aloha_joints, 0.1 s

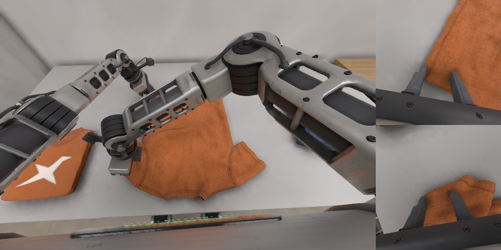R joints 85 -15 -114 89 -100 54 20, 282 183 820, 1 24 -97, 100 -4 0, 46. L joints 61 15 -53 41 -106 73 -63, 609 114 821, 10 -44 -89, -98 -22 0, 46. Torso joints 412. Base. Head -4 55. Camera 112 -5 1274, 57 -4 -82, -7 -100 0
[1.073, 0.256, -0.920, 0.721, -1.842, 1.282, -1.102, 0.42, 1.488, -0.257, -1.983, 1.551, -1.743, 0.948, 0.357, 0.42, 0.412, 0.000, 0.000, 0.000, -0.069, 0.959]

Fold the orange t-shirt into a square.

[1.072, 0.253, -0.921, 0.714, -1.842, 1.278, -1.107, 0.42, 1.484, -0.258, -1.987, 1.548, -1.745, 0.945, 0.356, 0.42, 0.412, 0.000, 0.000, 0.000, -0.069, 0.957]
